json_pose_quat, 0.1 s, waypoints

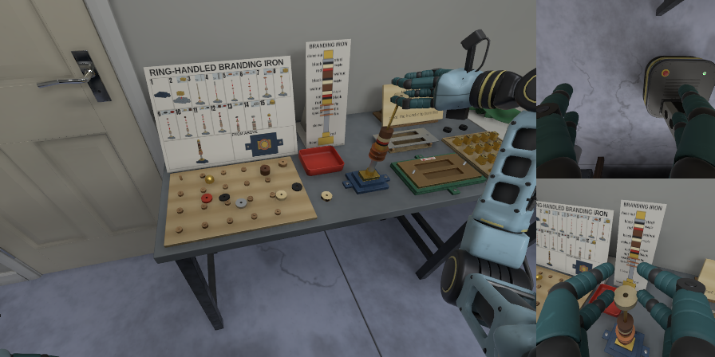R 567 -407 1070, 88 33 -34, 35 -94 1, 24, tips 19 -20 131, 19 20 131, -19 21 132, -19 -21 131. L 251 369 789, 0 0 -100, 0 -100 0, 112, tips 19 66 131, 19 -66 131, -19 -66 131, -19 66 131. Base. Head -12 45. Camera 132 -17 1302, 69 -15 -71, -21 -98 0
{"right": {"position": [0.567, -0.407, 1.070], "rotation": [0.098, -0.805, -0.151, -0.565], "gripper": 0.024, "thumb": [0.019, -0.020, 0.131], "index": [0.019, 0.020, 0.131], "middle": [-0.019, 0.021, 0.132], "ring": [-0.019, -0.021, 0.131]}, "left": {"position": [0.251, 0.369, 0.789], "rotation": [0.001, 1.000, 0.000, -0.001], "gripper": 0.112, "thumb": [0.019, 0.066, 0.131], "index": [0.019, -0.066, 0.131], "middle": [-0.019, -0.066, 0.131], "ring": [-0.019, 0.066, 0.131]}, "base": [0.000, 0.000, 0.000], "head": [-0.208, 0.784]}

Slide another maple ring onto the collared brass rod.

{"right": {"position": [0.567, -0.406, 1.063], "rotation": [0.099, -0.806, -0.151, -0.563], "index": [0.019, 0.021, 0.131], "middle": [-0.019, 0.015, 0.130], "ring": [-0.019, -0.016, 0.130]}, "left": {"rotation": [0.001, 1.000, 0.000, 0.000]}, "head": [-0.199, 0.785]}
